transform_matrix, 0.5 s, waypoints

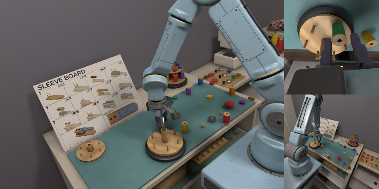R 417 178 94, 0 0 -100, 26 -97 0, 33. Camera -135 595 645, 72 -47 -51, -60 -79 -12
matrix: 0.966 0.258 0.000 0.417 0.258 -0.966 0.000 0.178 0.000 0.000 -1.000 0.094; gripper: 0.033

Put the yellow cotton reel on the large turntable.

matrix: 0.976 0.219 0.002 0.404 0.219 -0.976 0.000 0.147 0.002 0.001 -1.000 0.133; gripper: 0.039
